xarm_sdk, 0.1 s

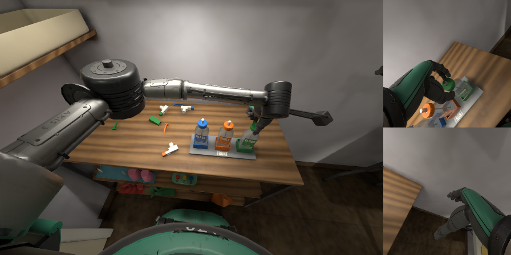R 490 -498 351, 0 0 -100, 99 -17 0, 96, tips 15 -12 123, 21 106 124, 4 106 125, -13 107 122, -28 104 102. L 449 -196 173, 0 -1 -100, -94 35 0, 40, tips 15 -19 124, 24 -74 126, 6 -74 125, -10 -40 66, -21 -39 59. Base. Camera 126 9 546, 62 8 -78, 11 -99 -1
right.set_servo_cartesian([489.7, -497.8, 351.3, -179.9, 0.0, 80.1])
right.set_gripper_position(850)
right.move_thumb(15.0, -12.0, 123.1)
right.move_index(21.1, 105.6, 124.2)
right.move_middle(4.0, 106.3, 125.3)
right.move_ring(-12.5, 106.7, 121.6)
right.move_little(-28.1, 104.4, 102.2)
left.set_servo_cartesian([449.4, -196.2, 173.4, -179.9, -0.4, -110.4])
left.set_gripper_position(355)
left.move_thumb(15.1, -19.3, 124.3)
left.move_index(24.1, -74.3, 125.8)
left.move_middle(6.3, -74.5, 125.3)
left.move_ring(-9.7, -40.0, 66.1)
left.move_little(-21.4, -39.4, 59.2)
base.move(0.0, 0.0, 0.0)

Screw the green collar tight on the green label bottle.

right.set_servo_cartesian([489.6, -498.0, 350.8, -179.9, 0.0, 80.1])
right.move_thumb(14.9, -12.0, 123.1)
left.set_servo_cartesian([449.8, -195.9, 173.7, -180.1, 0.1, -81.4])
left.move_thumb(15.1, -19.2, 124.3)
left.move_index(24.1, -74.2, 125.9)
left.move_ring(-9.8, -40.0, 65.9)
left.move_little(-21.2, -39.5, 58.9)
